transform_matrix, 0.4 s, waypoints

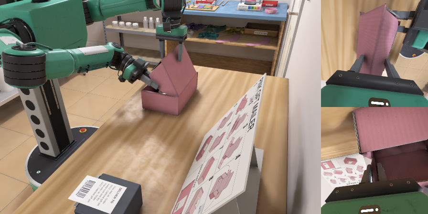R 639 -103 118, 89 -3 -45, 4 100 2, 19. L 654 13 185, -1 0 -100, -100 1 1, 63. Base. Camera 994 -895 567, -34 77 -54, 92 38 -3
right matrix: -0.446 0.043 0.894 0.639 0.040 0.999 -0.028 -0.103 -0.894 0.024 -0.447 0.118; gripper: 0.019
left matrix: -0.009 -1.000 -0.006 0.654 -1.000 0.009 0.003 0.013 -0.003 0.006 -1.000 0.185; gripper: 0.063
base: 0.000 0.000 0.000

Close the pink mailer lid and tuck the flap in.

right matrix: -0.442 0.046 0.896 0.621 0.047 0.998 -0.028 -0.102 -0.896 0.030 -0.444 0.125; gripper: 0.020
left matrix: 0.003 -1.000 0.000 0.655 -1.000 -0.003 0.002 0.013 -0.002 0.000 -1.000 0.184; gripper: 0.054
